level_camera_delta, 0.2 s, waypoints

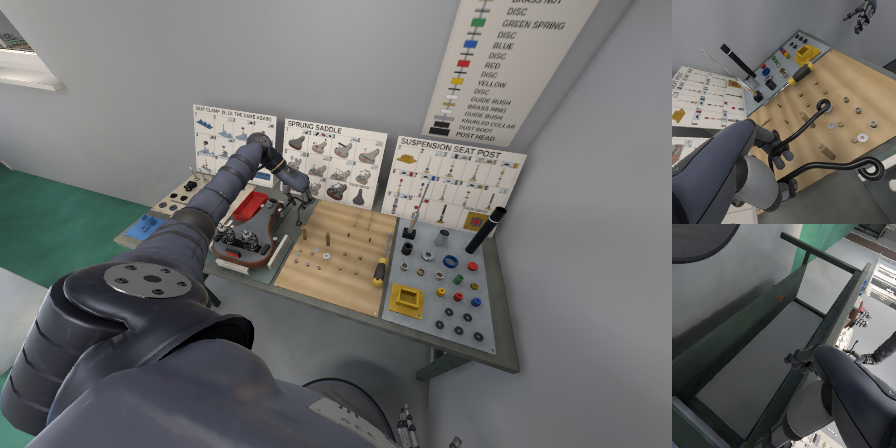R 234 746 -11, 52 30 80, -86 22 47, 96, tips 15 -12 123, 21 106 124, 4 106 125, -13 107 122, -28 104 102. L -128 536 562, 0 100 1, -96 0 29, 19, tips 14 -29 123, 24 -65 125, 6 -60 123, -10 -42 56, -22 -41 51. Head 32 49. Camera 1449, 0 75 66, 100 0 0

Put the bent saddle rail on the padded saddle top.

R500500500t500500500r500500500 L450488490500499500485t501493499i499506498m500500500r499498499l500500500
